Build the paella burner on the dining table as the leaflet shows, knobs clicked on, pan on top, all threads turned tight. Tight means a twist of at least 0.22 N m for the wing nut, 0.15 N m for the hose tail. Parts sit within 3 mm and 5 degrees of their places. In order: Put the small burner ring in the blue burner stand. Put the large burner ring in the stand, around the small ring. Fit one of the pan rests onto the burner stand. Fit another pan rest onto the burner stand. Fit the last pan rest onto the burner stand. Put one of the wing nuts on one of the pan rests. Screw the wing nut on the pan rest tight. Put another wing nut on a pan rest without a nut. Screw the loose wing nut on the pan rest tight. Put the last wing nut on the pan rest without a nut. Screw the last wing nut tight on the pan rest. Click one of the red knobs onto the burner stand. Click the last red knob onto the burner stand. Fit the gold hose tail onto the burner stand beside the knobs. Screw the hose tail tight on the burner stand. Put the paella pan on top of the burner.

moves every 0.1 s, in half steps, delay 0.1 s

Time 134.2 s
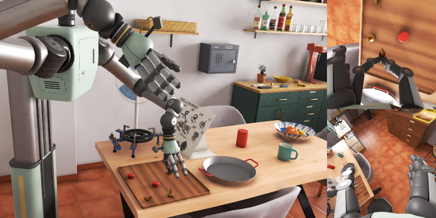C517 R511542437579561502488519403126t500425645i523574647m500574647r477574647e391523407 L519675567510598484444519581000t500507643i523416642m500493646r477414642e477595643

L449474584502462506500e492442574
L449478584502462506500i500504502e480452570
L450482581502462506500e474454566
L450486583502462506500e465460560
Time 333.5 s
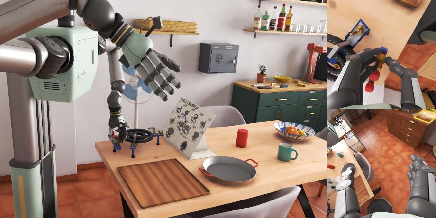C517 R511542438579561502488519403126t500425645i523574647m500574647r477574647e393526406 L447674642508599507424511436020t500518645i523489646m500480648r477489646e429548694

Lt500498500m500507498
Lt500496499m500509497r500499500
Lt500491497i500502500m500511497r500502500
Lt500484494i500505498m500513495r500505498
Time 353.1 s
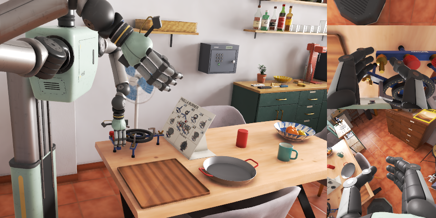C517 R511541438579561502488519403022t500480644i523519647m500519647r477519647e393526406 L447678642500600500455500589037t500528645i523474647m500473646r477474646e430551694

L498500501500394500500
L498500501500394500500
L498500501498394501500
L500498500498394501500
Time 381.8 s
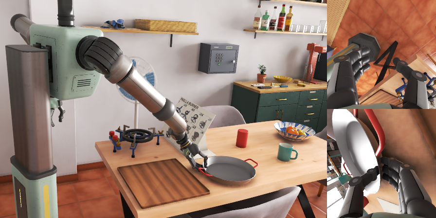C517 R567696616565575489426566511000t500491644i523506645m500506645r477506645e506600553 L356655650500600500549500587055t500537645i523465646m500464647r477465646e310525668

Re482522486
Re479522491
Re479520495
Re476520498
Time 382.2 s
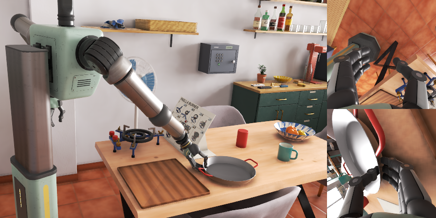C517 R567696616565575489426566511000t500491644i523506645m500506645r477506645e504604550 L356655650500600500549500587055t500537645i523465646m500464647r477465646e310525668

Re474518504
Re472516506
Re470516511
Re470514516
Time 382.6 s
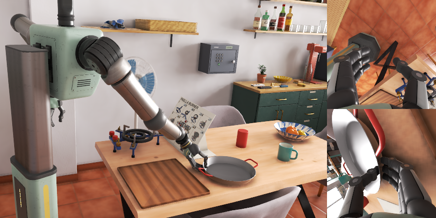C517 R567696616565575489426566511000t500491644i523506645m500506645r477506645e497609550 L356655650500600500549500587055t500537645i523465646m500464647r477465646e310525668

Re469510520
R499496496500498494500e471508520
R497486497497498482500e482504515
R497474497496500467500e491498516
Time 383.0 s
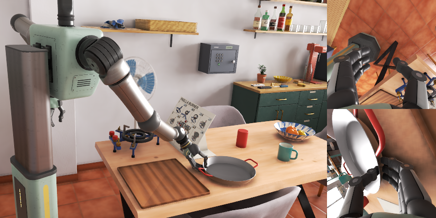C517 R567696616567573489427568510000t500491644i523506645m500506645r477506646e491612553 L356655650500600500549500587055t500537645i523465646m500464647r477465646e310525668

R497466499496500461500
R494462496497498463500
R485462478500490477500
R475468456502482489500e517524414
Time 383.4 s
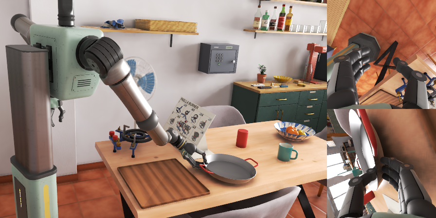C517 R566689616582556489445583507000t500489645i523506646m500506646r477506646e492612550 L356655650500600500549500587055t500537645i523465646m500464647r477465646e310524668

R469476441500478494500t500536474e516522402
R463466437500474494500e528508389
R451460429500468494500e541490373
R445458424500464494500
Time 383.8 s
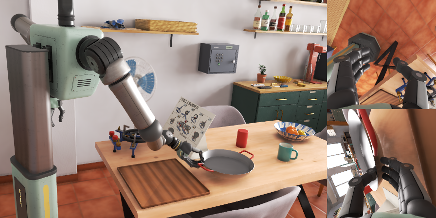C517 R560684606583555502445583499000t500489645i523506646m500506646r477506646e496615531 L356655650500600500549500587055t500537645i523465646m500464647r477465646e310524668

R444458427501462491500
R445458435501462491500
R444460442502462493500
R445460450502462493500
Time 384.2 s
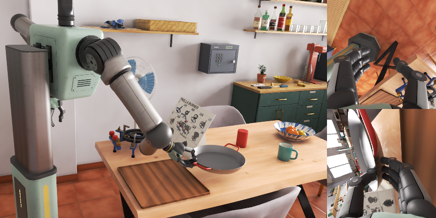C517 R547675591579555525447583483000t500489645i523506646m500506646r477506646e505607502 L356655650500600500549500587055t500537645i523465646m500464647r477465646e310525668

R444462459502462493500
R442462471502462495500
R439464480504462494500
R439466491504462494500
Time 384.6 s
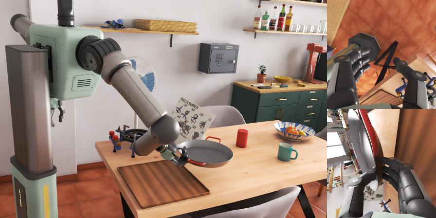C517 R534667582569556546454583469000t500489645i523506646m500506646r477506646e510594485 L356655650500600500549500587055t500537645i523465646m500464647r477465646e310525668

R438466500504462494500
R436468512504462494500
R434472523505462496500
R429474538505462496500t500537473i500482491m500482491
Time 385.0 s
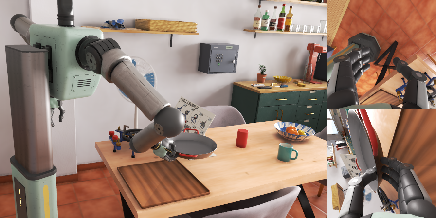C517 R520661583553555564465583457000t500489645i523506646m500506646r477506646e512584477 L356655650500600500549500587055t500537645i523465646m500464647r477465646e310525668

R427476549505464496500
R430480557505466496500
R431482565506468498500e506520532
R433484571507474497500e506530543
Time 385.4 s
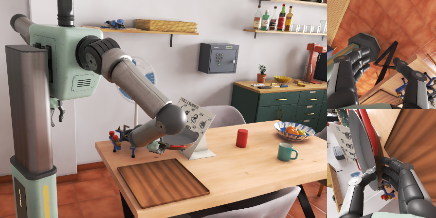C517 R504657593534556576478583449000t500489645i523506646m500506646r477506646e513583478 L356655650500600500549500587055t500537645i523465646m500464647r477465646e310525668

R437488571506478498500
R440492574506482498500
R441494576506484498500
R442492578506486500500
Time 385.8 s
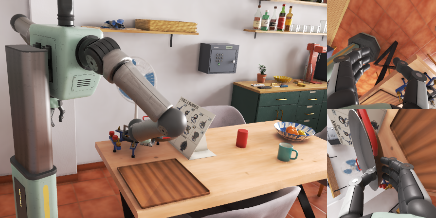C517 R490655609521555581487583446000t500489645i523506646m500506646r477506646e515591489 L356655650500600500549500587055t500537645i523465646m500464647r477465646e310525668

R446494576506488500500
R446496578506490500500
R448498578506492500500
R453500574
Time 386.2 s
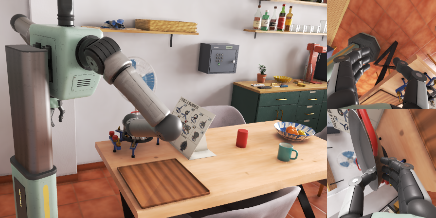C517 R478655627513555582492583445000t500489645i523506646m500506646r477506646e512600504 L356655650500600500549500587055t500537645i523465646m500464647r477465646e310525668

R459498567506498498500e477532569
R469498553506498498500
R476498539
R489498521
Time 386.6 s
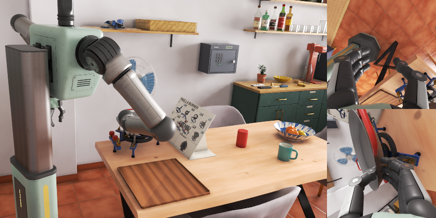C517 R468656644511556582494583445000t500489645i523506646m500506646r477506646e507608521 L356655650500600500549500587055t500537645i523465646m500464647r477465646e310525668

hold
R500494496
R500494496509500501500
R500494496511500500500
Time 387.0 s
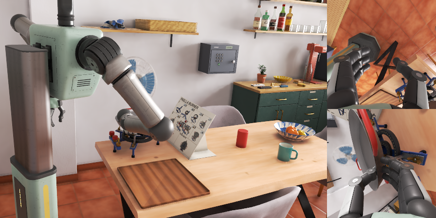C517 R467656646511556582493583445000t500489645i523506646m500506646r477506646e506608522 L356655650500600500549500587055t500537645i523465646m500464647r477465646e310525668

hold
R499496496508500499500t500537472i500483492r500482491
hold
R499494498
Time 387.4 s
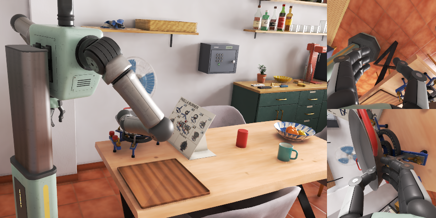C517 R467657646511554584493584447000t500489645i523506646m500506646r477506646e506609521 L356655650500600500549500587055t500537645i523465646m500464647r477465646e310525668

R501494497508500499500
R499502496
R494516496504502499500
R492522497
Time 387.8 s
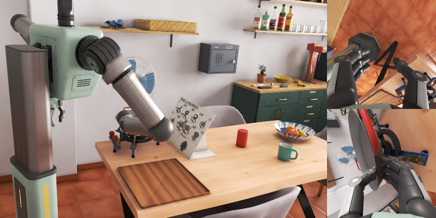C517 R467657646511553584493585447000t500489645i523506646m500506646r477506646e506609521 L356655650500600500549500587055t500537645i523465646m500464647r477465646e310525668

R495520498
R499516496506500498500
R500514496
R501508497502500499500
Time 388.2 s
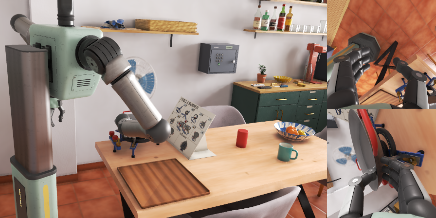C517 R466662646512555583494584446000t500489645i523506646m500506646r477507646e503611523 L356655650500600500549500587055t500537645i523465646m500464647r477465646e310525668

R499504498496500501500
R500500500492500501500
R499500498488500502500
R499500498486500503500
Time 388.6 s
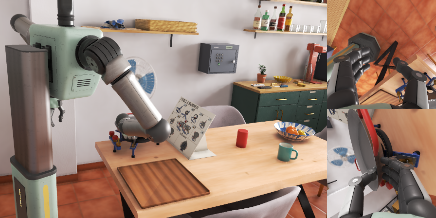C517 R466665646512560579493580441000t500490645i523506646m500506646r477506646e503610524 L356655650500600500549500587055t500537645i523465646m500464647r477465646e310525668

R499498498485500501500
R499498498485500501500
R501498497485500501500
R501498497490500502500
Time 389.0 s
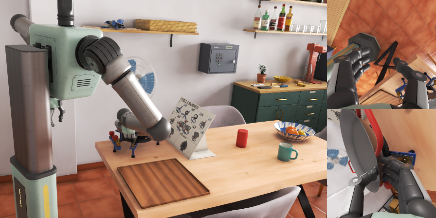C517 R466665646511569571491572431000t500491644i523506646m500506646r477506646e503610527 L356655650500600500549500587055t500537645i523465646m500464647r477465646e310525668

hold
hold
R502498495
R507498495
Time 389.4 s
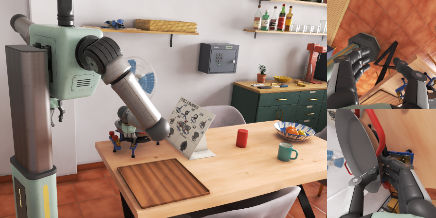C517 R466665646510573568491568428000t500491644i523506646m500506646r477506646e503611527 L356655650500600500549500587055t500537645i523465646m500464647r477465646e310525668

hold
hold
hold
R503496497
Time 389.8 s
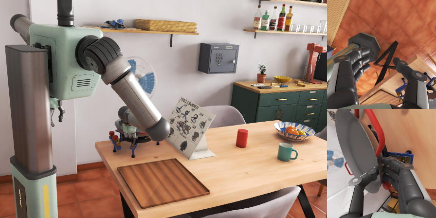C517 R467665646510573568491568428000t500491644i523506646m500506646r477506646e503611527 L356655650500600500549500587055t500537645i523465646m500464647r477465646e310525668

R505496496
hold
hold
hold
R502500499496502500500t500519489i500491496m500491496r500490496
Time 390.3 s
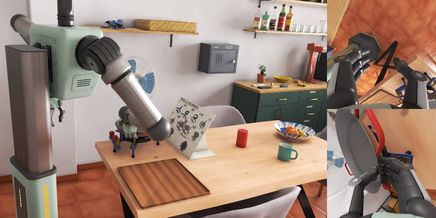C517 R467665646510573568491568428000t500491644i523506646m500506646r477506646e503610527 L356655650500600500549500587055t500537645i523465646m500464647r477465646e310525668

R501498497t500499500i500499500m500499500r500499500
Ri500501500m500501500r500501500
hold
Rt500501500i500501500m500501500r500501500
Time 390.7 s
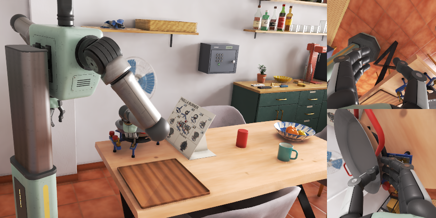C517 R468665646510574566491567426002t500488645i523508646m500508646r477508646e503611527 L356655650500600500549500587055t500537645i523465646m500464647r477465646e310525668

R499496496t500500499i500501500m500501500r500501500
R498482488t500496499i500505500m500506500r500506500
R496466478t500499499i500502500m500503500r500503500
R497448463498500501500t500496500i500505500m500505500r500505500
R498436456494500500500t500493500i500508500m500507500r500507500
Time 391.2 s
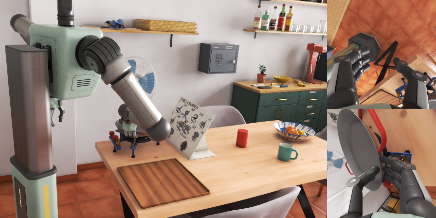C517 R467662644510574566491567426007t500486644i523511646m500511646r477511646e503610526 L356655650500600500549500587055t500537645i523465646m500464647r477465646e310525668

R503446458492500501500t500489501i500511501m500510501r500510501
R512462463491500499500t500488501i500512501m500512501r500511501
R514468469489500500500t500487500i500512500m500512500r500512500e436544495
R514468469489500500500t500487500i500512500m500512500r500512500e404558507
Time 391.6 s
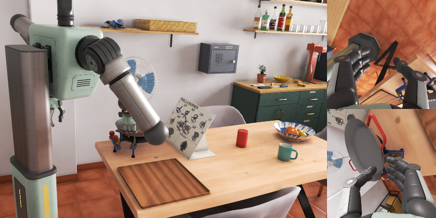C517 R468651635510578562491563423025t500478645i523521647m500521647r477521647e501613520 L356655650500600500549500587055t500537645i523465646m500464647r477465646e310525668

R512476470491502499500t500487500i500512500m500512500r500512500e410548522
R509484479494502500500t500489500i500510500m500510500r500510500e437528531
R506488487496500500500t500493500i500507500r500507500e459516537
R496478501500498500500e537480546
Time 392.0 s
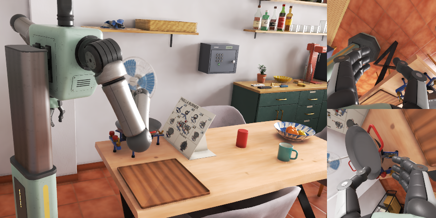C517 R471645630510581558490559419053t500464645i523534647m500534647r477534647e484622523 L356655650500600500549500587055t500537645i523465646m500464647r477465646e310525668

R494478500500496500500e626430550
R514496480494502500500e658394543
R521504471492504501500e624398532
R515496477494502500500e584416530
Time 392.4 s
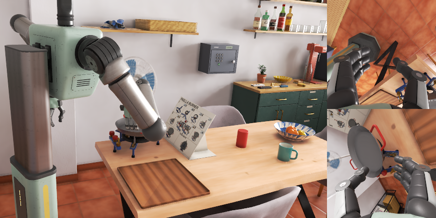C517 R471642629510582557491558419059t500460645i523538647m500537647r477538647e504610532 L356655650500600500549500587055t500537645i523465646m500464647r477465646e310525668

R508492482494500500500e558434527
R506494487e532460516
hold
hold
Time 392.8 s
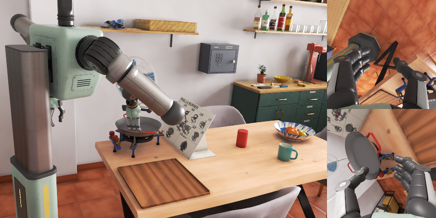C517 R473641625511584553490554417059t500460645i523538647m500537647r477538647e517596536 L356655650500600500549500587055t500537645i523465646m500464647r477465646e310525668

hold
hold
hold
hold
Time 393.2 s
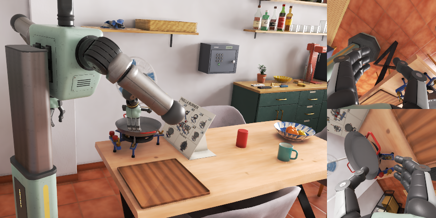C517 R473641625511584553490554416059t500460645i523538647m500537647r477538647e517596536 L356655650500600500549500587055t500537645i523465646m500464647r477465646e310525668

hold
hold
hold
hold
